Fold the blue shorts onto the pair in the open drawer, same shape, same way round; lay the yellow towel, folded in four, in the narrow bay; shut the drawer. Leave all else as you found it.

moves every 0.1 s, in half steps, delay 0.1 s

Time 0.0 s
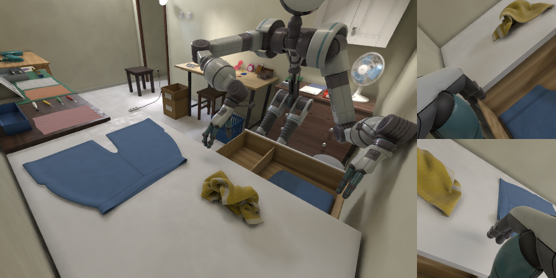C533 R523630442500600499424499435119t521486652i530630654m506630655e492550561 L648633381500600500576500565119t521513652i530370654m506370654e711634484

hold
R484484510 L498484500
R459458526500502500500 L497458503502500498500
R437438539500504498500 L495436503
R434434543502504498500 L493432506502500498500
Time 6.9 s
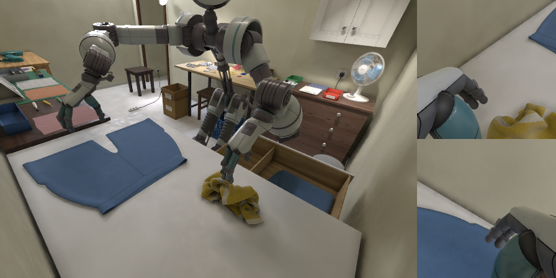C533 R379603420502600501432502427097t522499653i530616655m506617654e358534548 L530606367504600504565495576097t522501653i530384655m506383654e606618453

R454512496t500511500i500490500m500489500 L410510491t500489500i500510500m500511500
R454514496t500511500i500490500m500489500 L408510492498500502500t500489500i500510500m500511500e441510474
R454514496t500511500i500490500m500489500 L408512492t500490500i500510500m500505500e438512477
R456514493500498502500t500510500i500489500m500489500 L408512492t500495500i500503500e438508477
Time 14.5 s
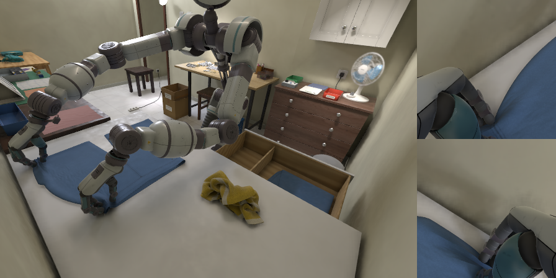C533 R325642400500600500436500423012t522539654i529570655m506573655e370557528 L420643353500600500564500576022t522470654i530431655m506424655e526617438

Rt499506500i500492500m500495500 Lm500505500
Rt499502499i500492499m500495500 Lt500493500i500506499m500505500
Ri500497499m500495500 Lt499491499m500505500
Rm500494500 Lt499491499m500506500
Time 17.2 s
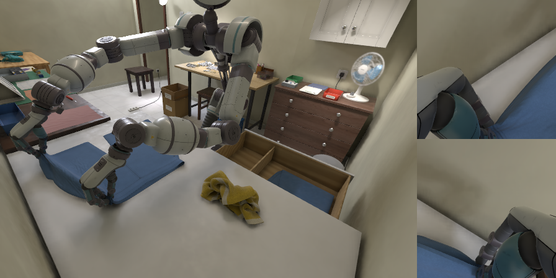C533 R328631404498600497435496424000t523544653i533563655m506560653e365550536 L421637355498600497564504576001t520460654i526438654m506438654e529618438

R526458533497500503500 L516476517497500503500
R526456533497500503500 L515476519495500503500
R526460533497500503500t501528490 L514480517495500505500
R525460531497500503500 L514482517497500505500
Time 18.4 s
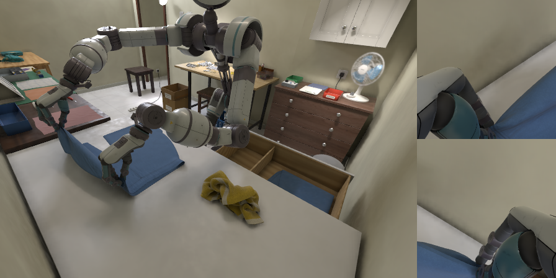C533 R345609424489599487436483425000t523544654i533564655m505559653e355540565 L431625366489599487564517575001t520459654i526438654m506438654e542626444

R533478538495500503500 L519490522495500503500
R533480540495500505500 L519490522495500503500
R533482540497500505500e496488536 L519490522495500503500
R531482536497500503500 L517490521495500503500
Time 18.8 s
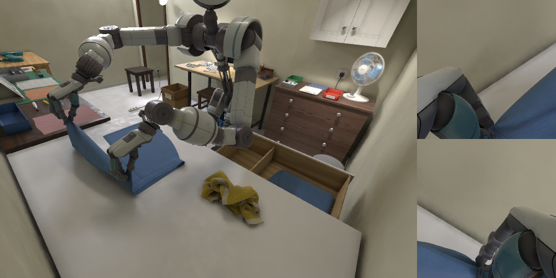C533 R352604432486598483437478425000t523545654i533564655m505559653e353540574 L435623371486598483563522575001t520459654i526438654m506438654e548629448

R519486522 L511494512
R508496508 L505498505
hold
hold
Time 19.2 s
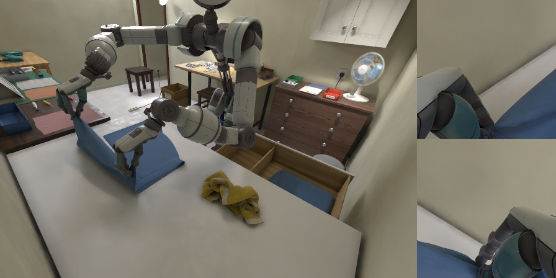C533 R357601437484597481438475426000t523545654i533564655m505559653e353538579 L437621374485597481563525574001t520459654i526438654m506438654e551630450

hold
hold
hold
L502498500
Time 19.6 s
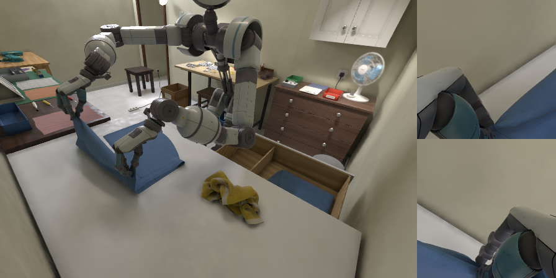C533 R356601437485597482438476426000t523545654i533564655m505559653e353538579 L437622374485597481563524574001t520459654i526438654m506438654e551630449

R500500500
hold
hold
hold
hold
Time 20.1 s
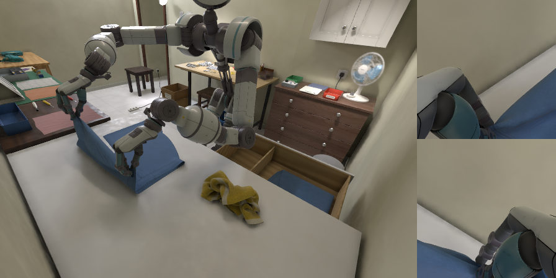C533 R356601437485597482438476426000t523545654i533564655m505559653e353538579 L437621374485597481563524574001t520459654i526438654m506438654e551630449

hold
hold
hold
Le514492489
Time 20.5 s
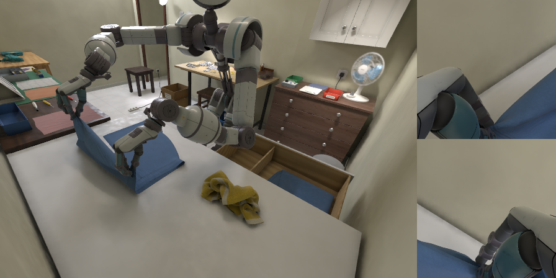C533 R356601437485597482438476426000t523545654i533564655m505559653e353538579 L437621374485597481563524574001t520459654i526438654m506438654e551630449

Le534476468
L500498500500500502500e547464453
Le548460448
L502500500e547458451
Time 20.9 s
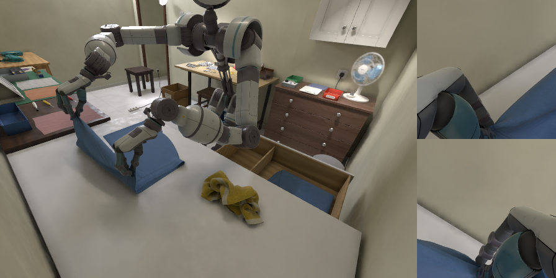C533 R356601437485597482438476426000t523545654i533564655m505559653e353538579 L437621374485597481563524574001t520459654i526438654m506438654e556626444

L500498498e543454452
Le541450452
Le537450453
Le528462467
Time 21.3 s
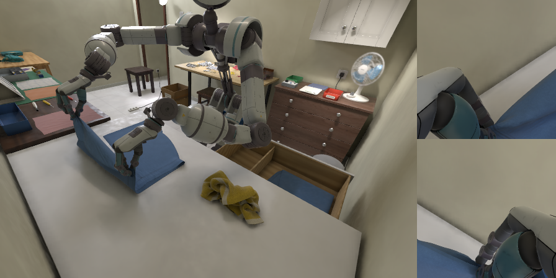C533 R356601437485597482438476426000t523545654i533564655m505559653e353538579 L437621374485597481563524574001t520459654i526438654m506438654e565617434

hold
hold
hold
hold
